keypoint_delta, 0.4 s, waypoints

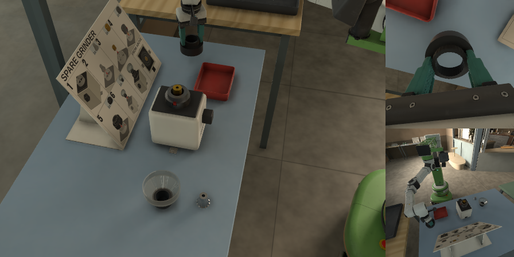R -6 880 1195, 1 100 0, -96 0 -28, 55. Camera 981, 0 75 66, 100 0 0

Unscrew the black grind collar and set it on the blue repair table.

R503549524490500490510500511
